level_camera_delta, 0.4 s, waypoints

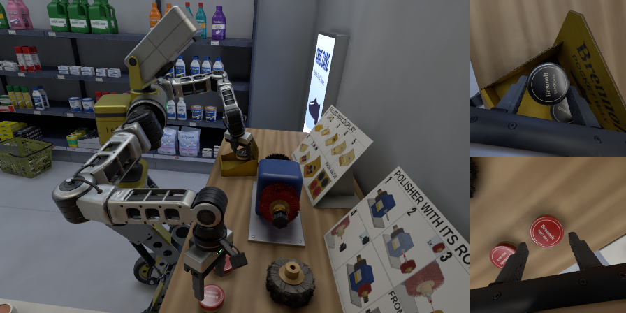R -35 534 440, 0 100 0, -54 0 -84, 64. L 54 535 1119, 21 92 33, 84 0 -55, 61. Base. Camera 600, 2 44 90, 100 -4 0

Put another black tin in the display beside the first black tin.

R502506500499500500500 L500501501500500500498
